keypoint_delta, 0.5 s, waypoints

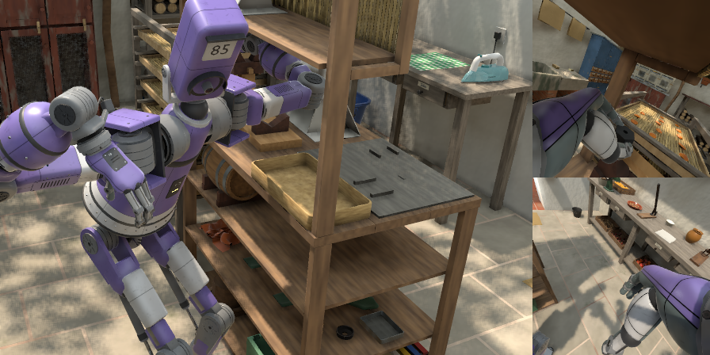R -247 605 1073, -5 97 25, 85 17 -50, 80, tips 15 -1 124, 21 95 125, 4 94 125, -12 95 122. L -88 567 2254, 5 46 89, 96 21 -16, 14, tips 16 -27 124, 15 -69 125, 6 -43 70, -10 -40 62. Base. Camera 864, 2 44 90, 100 -5 0

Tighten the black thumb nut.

R500500500500500500500500500t500500500i500500500m500500500r500500500 L454500513570498470602504481t502469488i505530489m500500494r500499495
